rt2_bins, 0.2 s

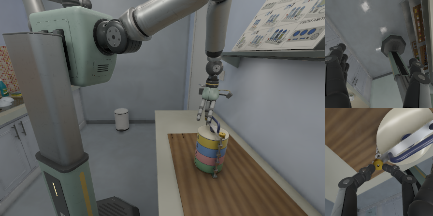R 318 -544 1076, 0 0 -100, -100 4 0, 14, tips 0 -17 145, 23 102 129, 0 15 147, -23 102 129. L 429 361 1371, 0 0 -100, 0 -100 0, 126, tips 0 76 145, 23 -74 147, 0 -74 147, -23 -74 147. Base. Camera -412 -632 1367, 85 40 -35, 44 -90 2

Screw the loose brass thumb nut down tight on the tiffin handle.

0 128 129 124 127 127 88 227 128 128 128 128 128 128 128 128 128 128 128 128 128 128 128 128 128 128 0 128 128 128 128 128 128 128 128 128 128 128 128 128 128 128
